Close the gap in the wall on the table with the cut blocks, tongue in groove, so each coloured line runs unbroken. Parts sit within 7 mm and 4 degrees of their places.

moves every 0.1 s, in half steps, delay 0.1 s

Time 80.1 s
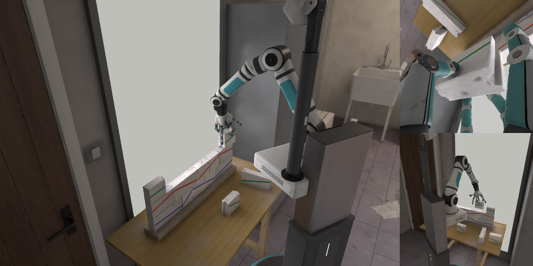C526 R533686624523595523428501569044t500469645i589471645m516525645r484524645l406469643e579564558

R438524552501486501500
R464554532
R483570514501496501500
R497562503
R503542500
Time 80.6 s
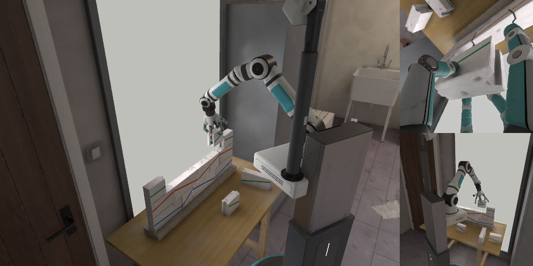C526 R516694638520595526420500561044t500468645i589471645m516524645r483524645l406469643e568576568

R504520499m495477489r505476489
hold
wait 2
R503496497m496477490r504476489
hold
R504496496
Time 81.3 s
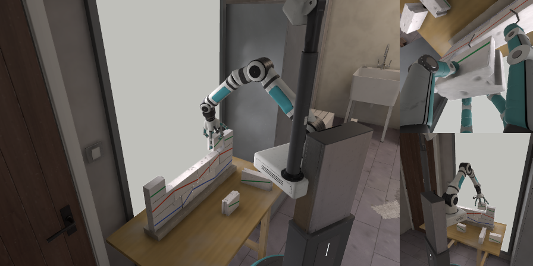C526 R516700638519595526420500560044t500468645i589471645m516524645r483524645l406469643e566578569

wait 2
Rm497477490r503476489
hold
R503498500
R506508506500498500500
R510518510
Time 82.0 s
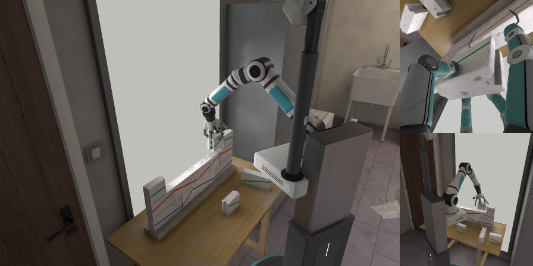C526 R516700638519595526420500560044t500468645i589471645m516524645r483524645l406469643e566578569

R513524513t500528485m498477490r502476489
R513524513
R511522511
R509516508
R506510503m499477490
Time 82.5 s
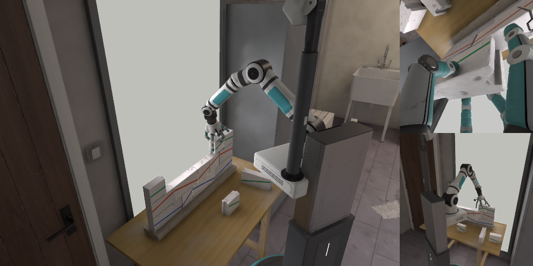C526 R518707641519595526420500560044t500468645i589471645m516524645r483524645l406469643e565582573

R504506499
R504502499
hold
R503498500
Rm500477491r501476490
R503500500t500522489m496484493r504483493
R504498499t500508497m500494498r501494498
Rt500499500m501500500r499500500
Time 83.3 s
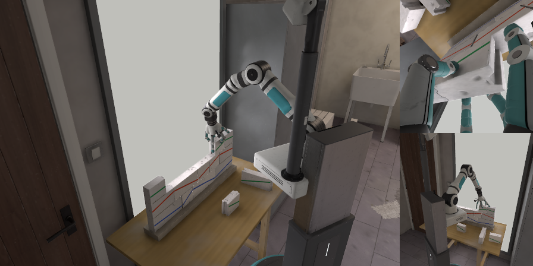C526 R518709642519595526420500560044t500468645i589471645m516524645r483524645l406469643e564583573

R504496499m501500500r499500500
Rm501500500r499500500
R503494500t500500499m501500500r499500500
R503492500t500498500m502502500r497502500
R503480500t500493500i508498496m506508500r493507500l494498496
R504466499t500488500i513496492m508510500r491510500l489497493
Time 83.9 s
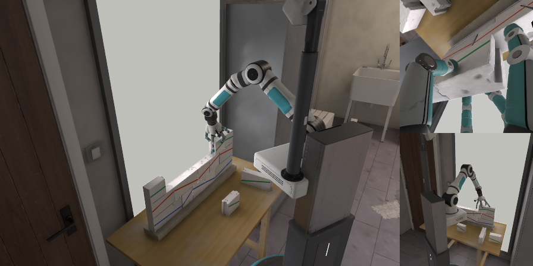C526 R519708642519595526420500560050t500464646i589471645m518526646r482526646l406469643e565582573

R511450500497500503500t500491501i516495489r494509501l489497492
R525442503492498506500t500497501i513496491l491497493
R560450511480498514500i510497493m502502501
R592466517469498523500t500501500i507498495l495498496
R619486521462496527500i504498496
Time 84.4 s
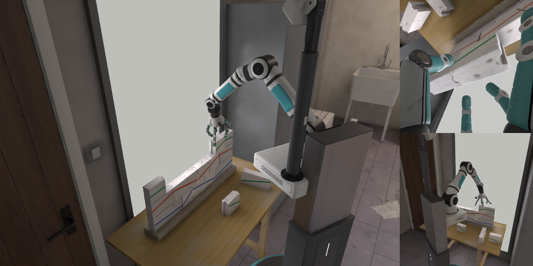C526 R524697642514597520419500559073t500455647i608465633m526536646r474536647l396466637e573575571

R629504523461494526500l496499496
R632522522464494523500i502499498l496499496
R630532521468494522500i504499496
R629542520473494519500i504499497l494498495
R628550518479494513500
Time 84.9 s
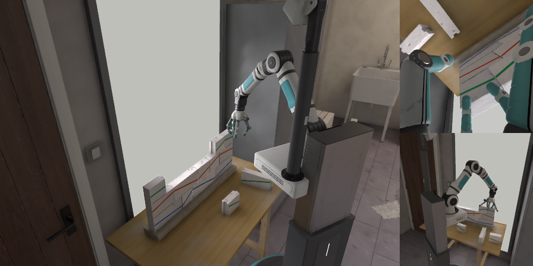C526 R556699647491599487417500555074t500455647i611464631m527536647r474536647l393465635e592573582

R622562518489496506500i501500499
R615572517496496501500
R605584513500496500500l497499497
R595594512500496500500
R578606509
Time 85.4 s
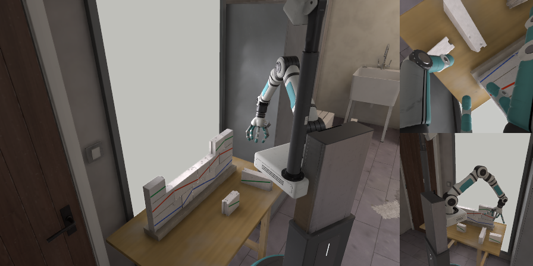C526 R587717652485596477415499552074t500455647i613463629m527536647r474536647l389464631e606584596

R561616509501498499500
R535616504
R517604500
R504576499
R501548499
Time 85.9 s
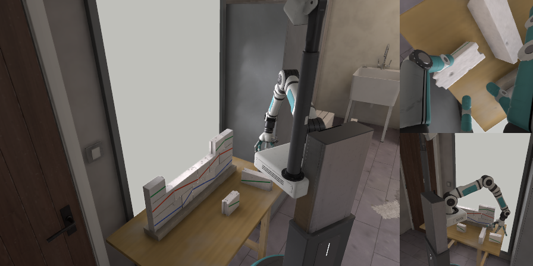C526 R600744654485596476414500551074t500455647i613463629m526536647r474536647l388464630e612604609

R500520500
R501506499
R500498497
R500498497
hold
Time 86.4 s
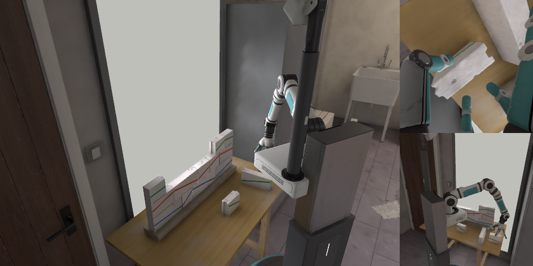C526 R601753654486596476414500551074t500455647i613463629m526536647r474536647l388464630e612609611

hold
R499498499
hold
hold
hold
R500514497500498500500t500504500m498497500r502497500l499500499
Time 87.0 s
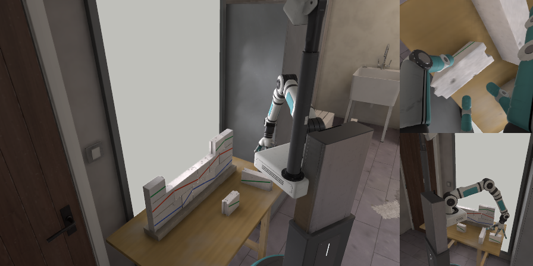C526 R600753654486596476414500551074t500455647i613463629m526536647r474536647l388464630e612609611

R500532497t500507500m495494500r504494500
R500546497t500510500m494492500r506491500
R500546497t500510500m493491500r506491500l498499498
R500534497t500510500m496494500r506491500
R500520500t500508498i498501502m495494498r504494498l499499499
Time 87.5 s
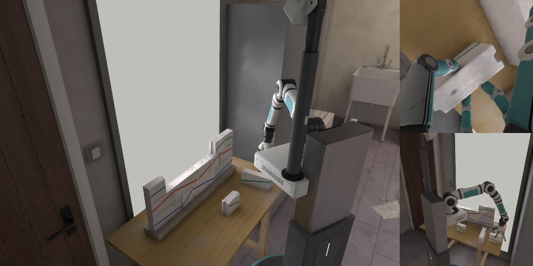C526 R600763654486596476413500550052t500467647i613463629m520528647r480527647l389464631e612616613

Rt500517492i495502505m491486493r509487493l502501502
Rt500527485i494502505m486479488r512480488l505502505
Ri494502505l508503506
Rt500528484i494502505m487478488r511479489l507502506
R501496499t500529484i494502505r511478489l506502505
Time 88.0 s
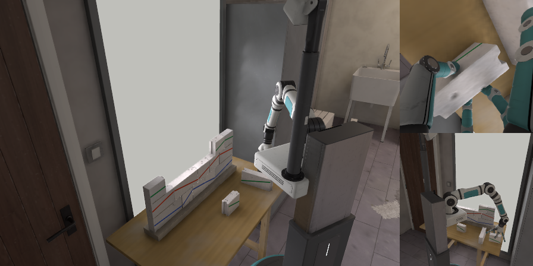C526 R600765654486596476413500550045t500469646i607466634m516525646r484525645l393466635e612619614

R501478499i494502505l506502504
R499454499i494502504m489477488r511478488l504501503
R497414497i497500502m490477488
R490384490t500528484i499500501r511478488l503501502
R466374475i498500501m491477488r510478488l501500500
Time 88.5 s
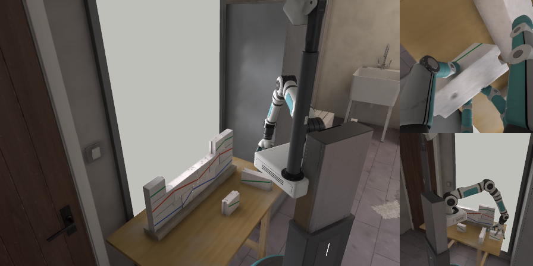C526 R600753654486596477413500550045t500469646i599468640m516525646r484525646l400468640e612611611

R439386457500502500500i499500500
R416404443i501500499r510477488l501500500
R403418433497502500500l504501502
R394430428497502500500r509477488l505502503
R392440425499502501500m491476488l505502503
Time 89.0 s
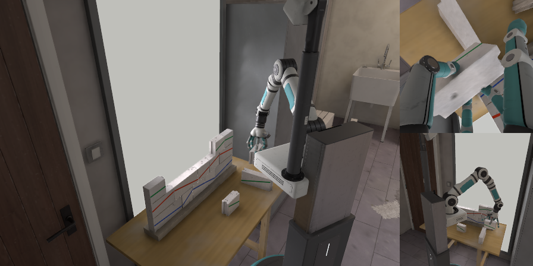C526 R580727641486596477414500551044t500469646i595469643m516525646r484525646l404469642e603586597

R390448424499502501500
R389454422499504501500
R386460422m492476488l502501501
R386462422499502501500
R386466422499502501500m493476488r508476488
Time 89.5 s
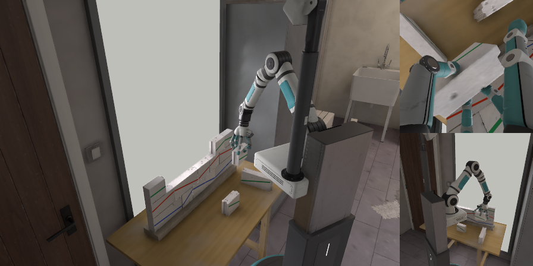C526 R553716622486596477415500553044t500469646i595469643m516525646r483525646l408470644e589573582

R385468424499502501500
R383472422499502501500
R383472422499504501500
R385474421
R383476419
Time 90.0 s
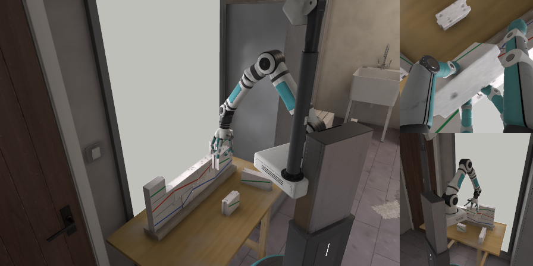C526 R519708600485596477417500556044t500469646i595469643m516525646r483525646l409471645e577570568

R383478419499502501500m494476489r507476489l501500500
R382480421499504501500
R383480422
R383482422500502503500
R382484421500504503500
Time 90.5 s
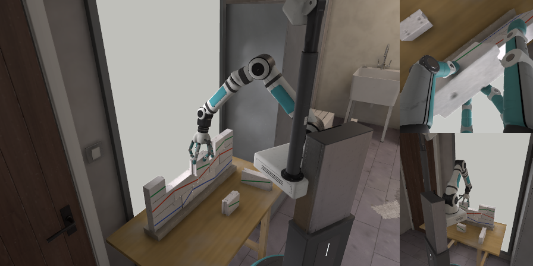C526 R488703579485596477418501557044t500469646i595469643m516525646r483524646l410471645e565572557

R382484421
R390486426m495476489r505477489l501500500
R403488433499502501500
R429490450
R457492469
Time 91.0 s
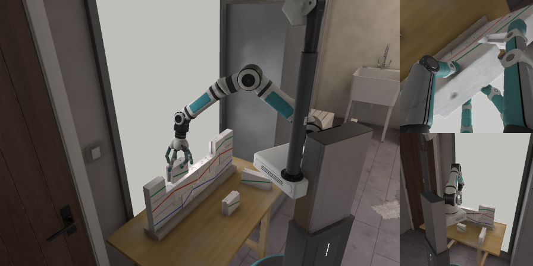C526 R461701561484596478419501559044t500468646i595469643m517524646r483524646l411471645e551581549

R481494487
Rm496476490r505476489
hold
hold
hold
Rm497476490r504477490
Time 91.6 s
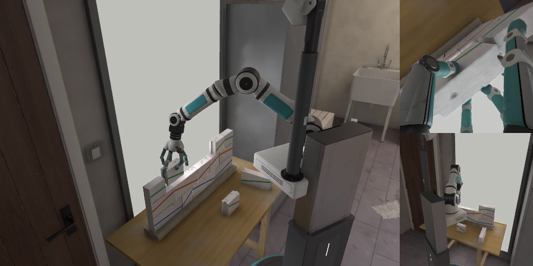C526 R455700557484596477419500559044t500468646i595469643m517524646r483524646l411471645e548584547

R506494500
hold
Rm498477490r503477490
hold
R503496500
R503498500
R499508496503502500500t500528484r502477490
R496518490
